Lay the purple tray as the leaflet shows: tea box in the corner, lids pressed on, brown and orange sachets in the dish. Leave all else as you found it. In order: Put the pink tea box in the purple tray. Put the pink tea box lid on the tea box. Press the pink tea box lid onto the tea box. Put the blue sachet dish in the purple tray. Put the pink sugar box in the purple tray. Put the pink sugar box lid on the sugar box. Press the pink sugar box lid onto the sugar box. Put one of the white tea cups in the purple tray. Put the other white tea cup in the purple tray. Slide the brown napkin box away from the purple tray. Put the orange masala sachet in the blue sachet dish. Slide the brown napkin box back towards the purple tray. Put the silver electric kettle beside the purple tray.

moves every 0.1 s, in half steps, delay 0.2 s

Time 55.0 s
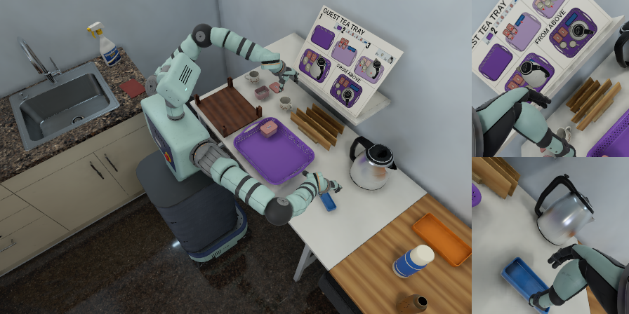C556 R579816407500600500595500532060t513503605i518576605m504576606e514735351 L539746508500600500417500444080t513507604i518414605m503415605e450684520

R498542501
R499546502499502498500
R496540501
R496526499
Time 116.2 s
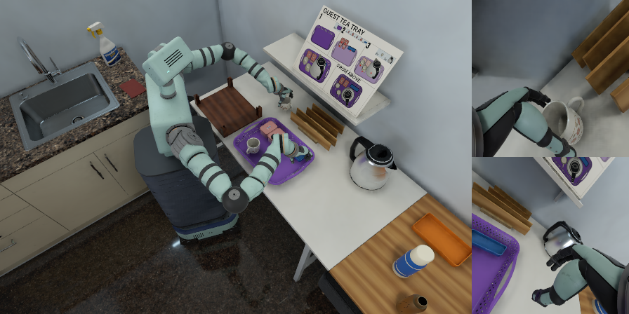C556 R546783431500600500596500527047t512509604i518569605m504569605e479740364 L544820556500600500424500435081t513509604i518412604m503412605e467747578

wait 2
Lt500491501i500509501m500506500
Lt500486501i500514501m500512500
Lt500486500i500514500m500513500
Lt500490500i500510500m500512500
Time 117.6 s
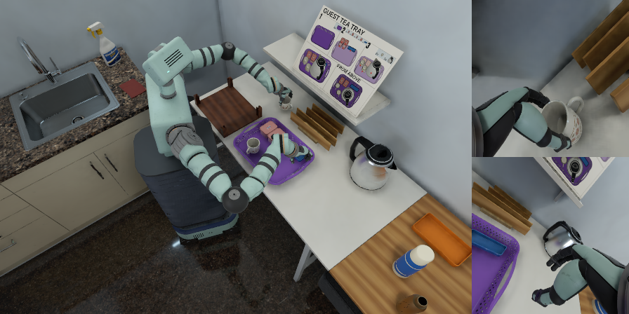C556 R546783431500600500596500527047t512509604i518569605m504569605e479740364 L544819556500600500424500435060t513496605i518424606m504423605e467747579

L478434475500520500500
L459440454500544500500e479460534
L445452437500560500500e473466535
L435464423500564500500e477476528
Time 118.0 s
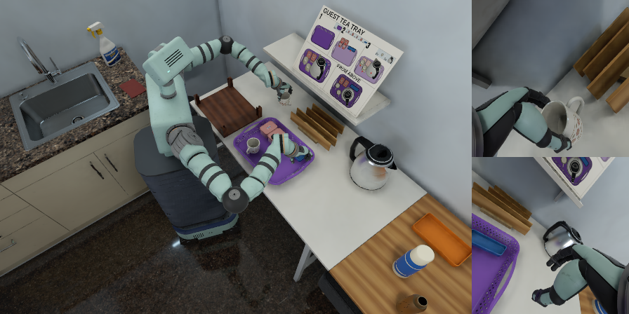C556 R546783431500600500596500527047t512509604i518569605m504569605e479740364 L541807552500600500417500444060t513497605i518425606m503424605e465741582

L434474420498564501500
L438484425499568502500
L438490425499572502500
L435496422498572501500
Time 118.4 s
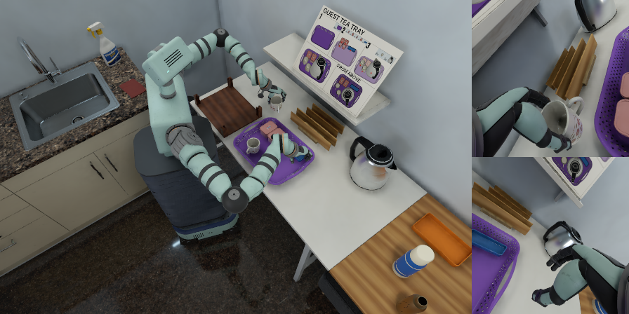C556 R546783431500600500596500527047t512509604i518569605m504569605e479740364 L528800536501600500401501489060t512497605i518425606m503424605e460735589

L431496418500572500500
L428498415500572500500
L431498416499570502500
L437498423499564502500t502487500e519492480
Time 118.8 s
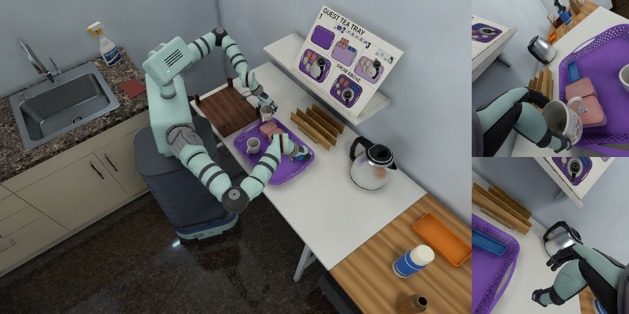C556 R546783431500600500596500527047t512509604i518569605m504569605e479740364 L514800518501600501409500542060t512497605i518425606m503424605e458735591

L447498436498552501500e519492480
L464498458498536501500
L479498477498520501500
hold
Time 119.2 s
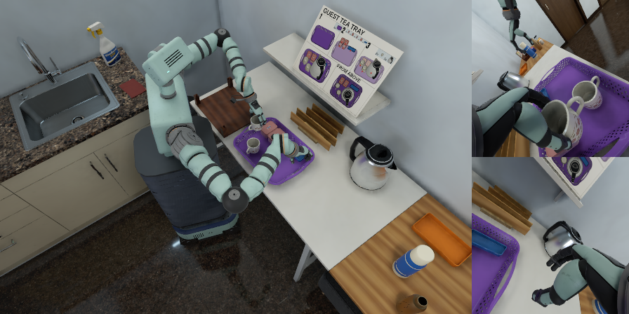C556 R546783431500600500596500527047t512509604i518569605m504569605e479740364 L502800503501600500435500576060t513497605i518425606m503424605e461734588

hold
hold
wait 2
L495510497500502500500
L494528495
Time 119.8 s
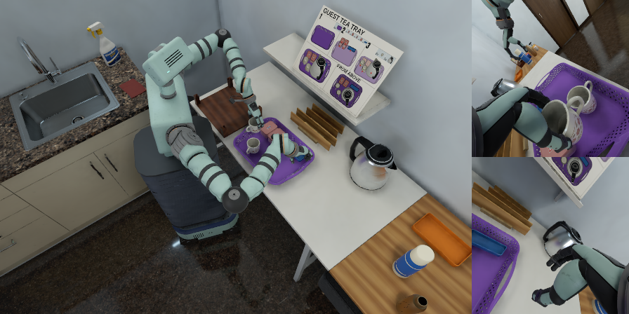C556 R546783431500600500596500527047t512509604i518569605m504569605e479740364 L500800502500600500440500580060t513497605i518425606m503424605e462734587

L495546497
L496560501
L496558501
L496546501
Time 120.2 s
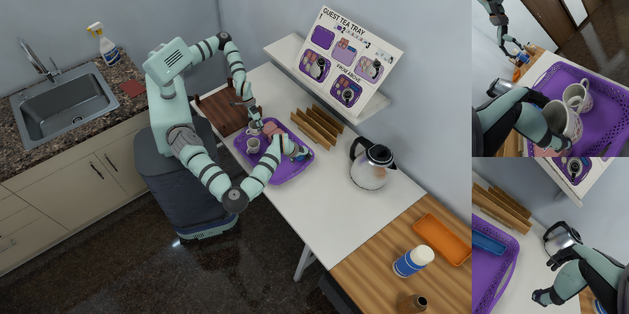C556 R546783431500600500596500527047t512509604i518569605m504569605e479740364 L500806501500600500440500580060t513497605i518425606m503424605e463739586

L496530501
L496520501
L498508501t500486500
hold
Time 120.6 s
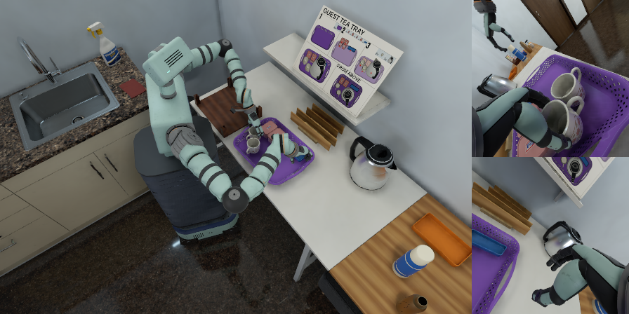C556 R546783431500600500596500527047t512509604i518569605m504569605e479740364 L499817501500600500440500580060t513497605i518425606m503424605e463748585

hold
R488500514t500498500i500503500m500503500 L496498501t500490500i500507500m500503500
R474508531500502500500t500496500i500505500m500505500 Lt500497500i500502500m500501500
R452516556500504500500t500496500 Lt500501500i500499500m500499500
